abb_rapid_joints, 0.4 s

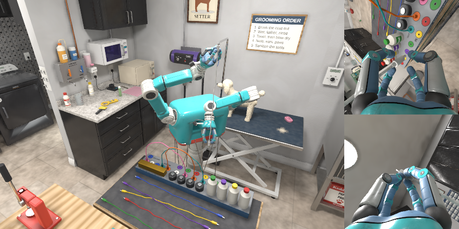R joints 153 66 -89 104 16 -66 -39, 370 -138 1727, 67 8 74, 44 75 -48, 3, tips 0 -2 122, 15 0 122, 0 14 123, -8 0 123. L joints 128 22 -80 100 -92 70 -53, 376 -132 1184, 53 -28 -80, -83 -35 -43, 39, tips 0 25 123, 26 0 123, 0 -27 123, -25 0 123. Torso joints 468. Base. Camera 1216 -712 1923, -81 33 -48, 38 92 -1
T_ROB_R: MoveAbsJ [152.7,65.6,-89.2,104.3,16.2,-65.7,-39.1], vmax, fine, tool0;
T_ROB_R: g_MoveTo 3.4;
T_ROB_R: Set_thumb [0.0,-2.3,121.8];
T_ROB_R: Set_index [15.0,0.0,122.4];
T_ROB_R: Set_middle [0.0,14.5,122.8];
T_ROB_R: Set_ring [-7.6,0.0,122.8];
T_ROB_L: MoveAbsJ [127.8,22.1,-80.4,99.5,-92.2,69.6,-52.9], vmax, fine, tool0;
T_ROB_L: g_MoveTo 38.6;
T_ROB_L: Set_thumb [0.0,25.3,123.0];
T_ROB_L: Set_index [26.2,0.0,122.7];
T_ROB_L: Set_middle [0.0,-26.7,122.8];
T_ROB_L: Set_ring [-25.1,0.0,122.9];
Set_torso [468.3];
Set_base [0.0,0.0,0.0];

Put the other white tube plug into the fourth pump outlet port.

T_ROB_R: g_MoveTo 0.0;
T_ROB_R: Set_thumb [0.0,5.4,117.0];
T_ROB_R: Set_index [3.0,0.0,116.5];
T_ROB_R: Set_middle [0.0,1.5,115.9];
T_ROB_R: Set_ring [6.6,0.0,114.1];
T_ROB_L: MoveAbsJ [127.8,22.0,-80.3,99.5,-92.2,69.6,-52.9], vmax, fine, tool0;
T_ROB_L: g_MoveTo 27.5;
T_ROB_L: Set_thumb [0.0,19.3,122.9];
T_ROB_L: Set_index [21.2,0.0,122.7];
T_ROB_L: Set_middle [0.0,-21.6,122.8];
T_ROB_L: Set_ring [-18.1,0.0,123.0];
